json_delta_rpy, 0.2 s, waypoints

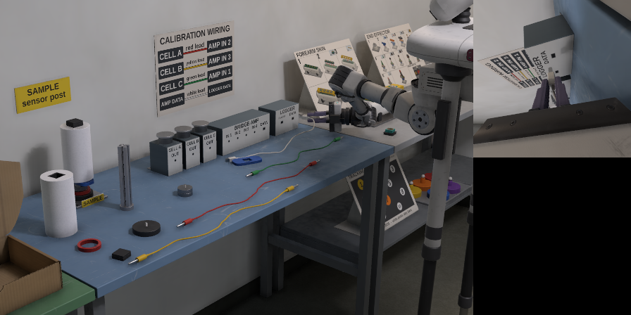R 851 -225 918, 83 55 -7, -8 -1 -100, 13. Base. Camera -752 2062 1759, 62 -71 -34, -76 -66 0

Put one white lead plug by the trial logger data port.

{"arm": {"position": {"x": 16.9, "y": -1.2, "z": -8.0}, "rotation": {"roll": 0.7, "pitch": -0.1, "yaw": 0.0}, "grip": 0.00}, "base": {"forward": 0.1, "left": -0.3, "turn_left": 0.0}}
